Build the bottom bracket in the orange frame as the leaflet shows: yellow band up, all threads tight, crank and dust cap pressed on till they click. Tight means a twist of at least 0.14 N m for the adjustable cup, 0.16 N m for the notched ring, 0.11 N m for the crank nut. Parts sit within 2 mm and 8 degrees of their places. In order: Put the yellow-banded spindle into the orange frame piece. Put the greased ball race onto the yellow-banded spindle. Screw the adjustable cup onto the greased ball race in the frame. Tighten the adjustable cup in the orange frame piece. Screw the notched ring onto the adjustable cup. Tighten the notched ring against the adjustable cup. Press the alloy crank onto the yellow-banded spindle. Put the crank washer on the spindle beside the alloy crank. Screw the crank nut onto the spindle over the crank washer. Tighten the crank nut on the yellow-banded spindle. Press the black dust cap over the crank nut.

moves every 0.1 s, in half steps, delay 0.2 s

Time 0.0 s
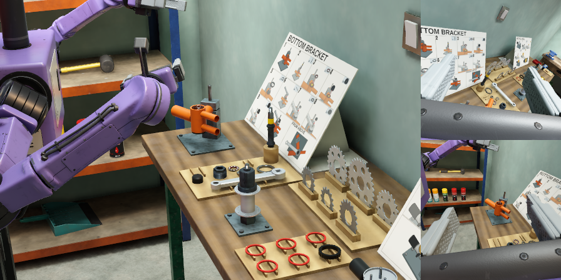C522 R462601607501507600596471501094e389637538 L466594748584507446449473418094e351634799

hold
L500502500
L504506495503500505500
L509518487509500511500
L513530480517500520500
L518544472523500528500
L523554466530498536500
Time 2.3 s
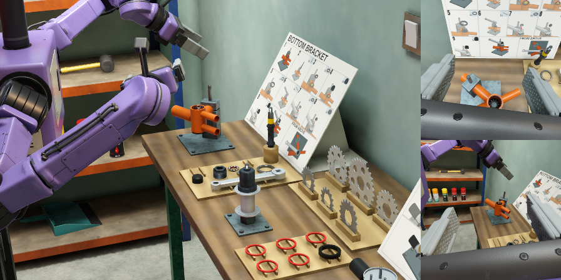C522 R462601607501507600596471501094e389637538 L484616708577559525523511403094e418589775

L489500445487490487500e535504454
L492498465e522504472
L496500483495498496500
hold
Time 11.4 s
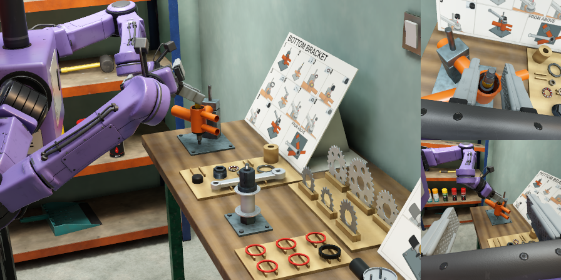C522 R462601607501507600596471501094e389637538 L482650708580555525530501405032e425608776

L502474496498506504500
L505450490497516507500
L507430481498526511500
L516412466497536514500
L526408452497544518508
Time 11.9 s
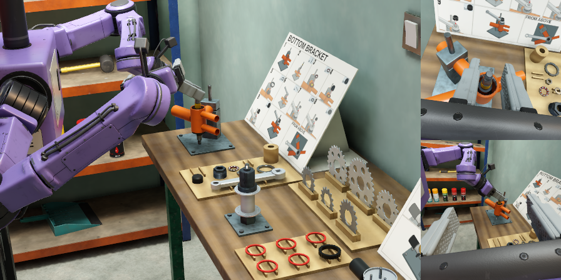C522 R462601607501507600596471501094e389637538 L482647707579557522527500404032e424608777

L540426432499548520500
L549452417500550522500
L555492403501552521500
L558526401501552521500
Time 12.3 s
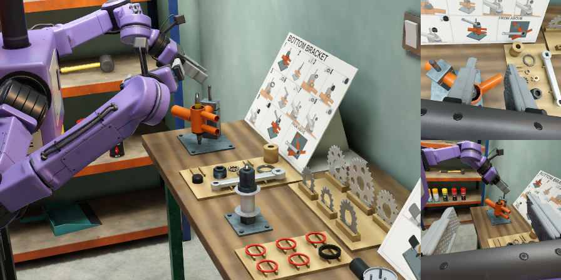C522 R462601607501507600596471501094e389637538 L486632700576565503504501400040e422606779

L556560405503552519500e545550448
L549582414503552519500e540558448
L541600424506552520500e534564452
L535612435507552519500
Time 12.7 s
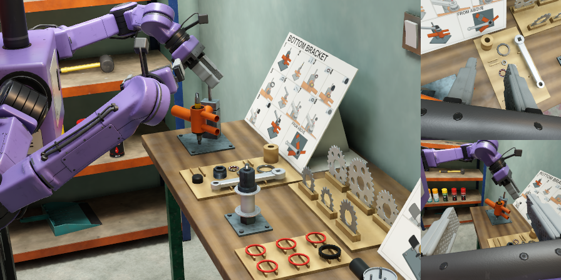C522 R462601607501507600596471501094e389637538 L496634684565574483474501403040e430609770

L526622448511550517500
L518626458511550517500
L509622470511546514500
L506612480510542512500
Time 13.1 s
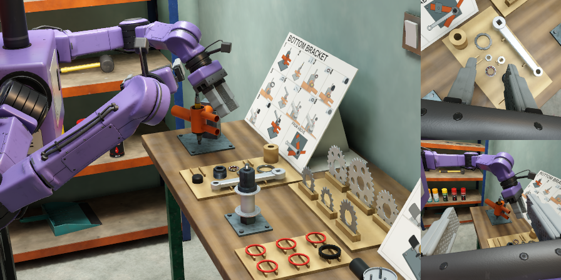C522 R462601607501507600596471501094e389637538 L503654671547583468444500417040e436621760

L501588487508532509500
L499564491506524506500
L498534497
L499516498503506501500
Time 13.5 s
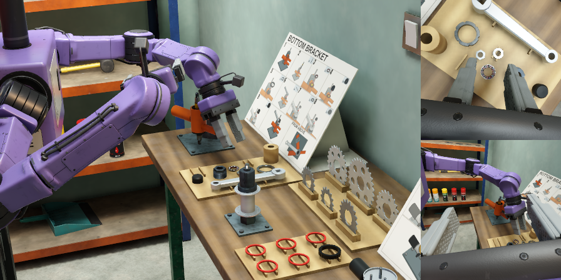C522 R462601607501507600596471501094e389637538 L504670668534587464427500431040e437626756

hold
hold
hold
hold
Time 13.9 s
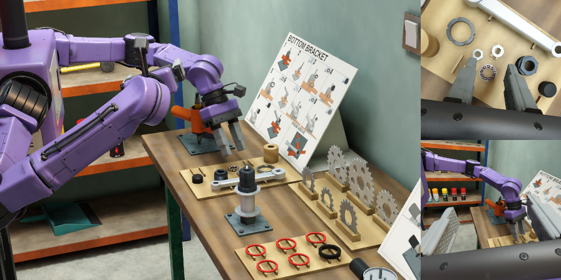C522 R462601607501507600596471501094e389637538 L504675667531588464423500436040e437628755

L500506500
L502516499
L503532498
L504542495
L504544495
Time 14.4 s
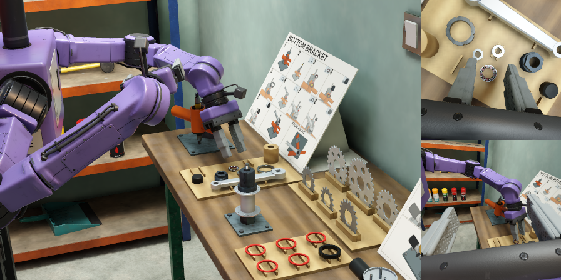C522 R462601607501507600596471501094e389637538 L504677667531588464423500436040e437629754

L504540495
L502528496
L502518499
hold
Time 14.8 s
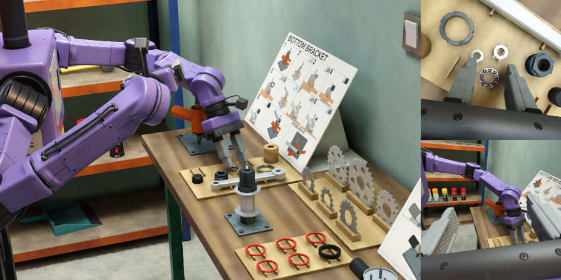C522 R462601607501507600596471501094e389637538 L505683666531588464424500436040e437631753

hold
L500502500
L500500500500500500460
hold
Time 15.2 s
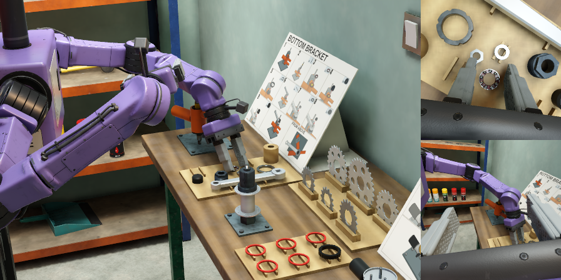C522 R462601607501507600596471501094e389637538 L505685666531588464424500436040e437632753

hold
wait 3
L498490501
L498476504500496500500
L493452514500492500500
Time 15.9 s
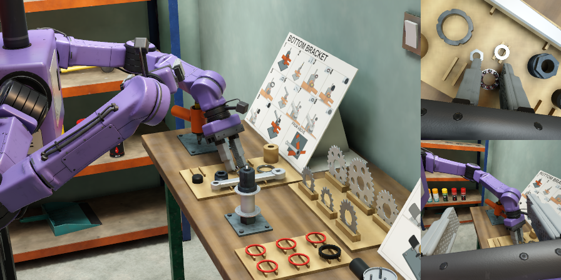C522 R462601607501507600596471501094e389637538 L505685666531588464424500436028e437632753

L487428525500486500500e496470527
L478408540500480500500
L471394554501474502500
L465390568501470502500
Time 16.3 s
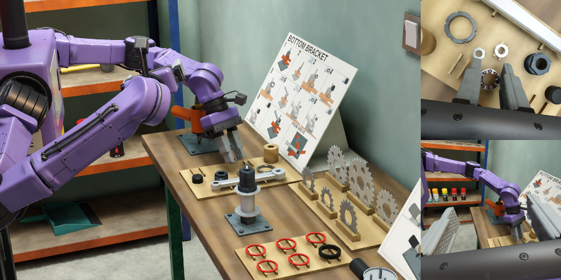C522 R462601607501507600596471501094e389637538 L504678668532588465426501433028e437629755

L460392575501470502500
L456396583501470502500
L452402588501470502500
L448410593501468502500
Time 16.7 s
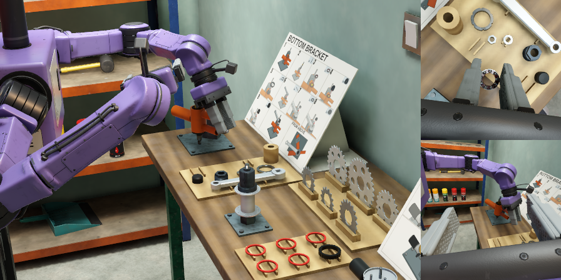C522 R462601607501507600596471501094e389637538 L499660678538588471438501422028e433620765

L446422594501468502500
L449448592501470502500e444480562
L455474581501474502500
L466498562501480502500
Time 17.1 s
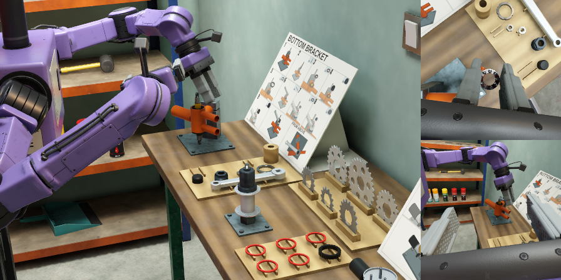C522 R462601607501507600596471501094e389637538 L490644694542588478453501412028e425612777

L476510541501486502500
L488512522
L496508509500496500500
L499504503
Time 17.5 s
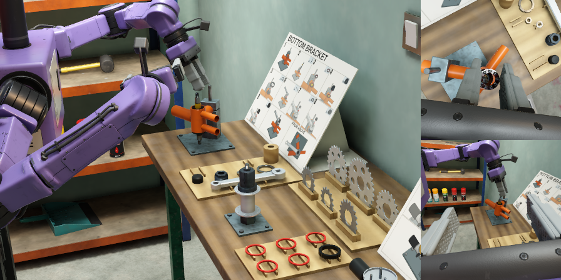C522 R462601607501507600596471501094e389637538 L483642706544588484465501406028e417612785

hold
hold
hold
L500504500
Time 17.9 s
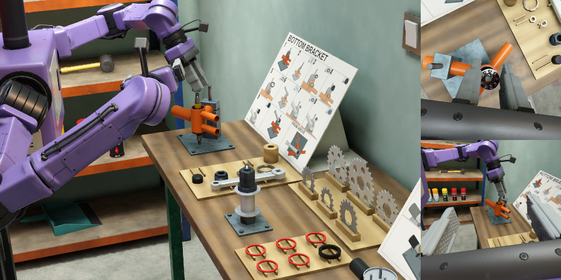C522 R462601607501507600596471501094e389637538 L483643706545588485466501406028e417612785

L500508500
L498522501
L498534501
L498540501
L501538502
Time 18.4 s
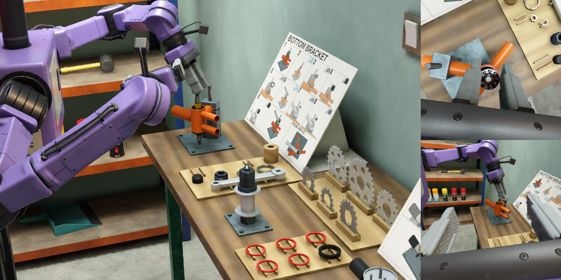C522 R462601607501507600596471501094e389637538 L483645706545588485466501406028e416612785

L500530500
L500520500
hold
hold
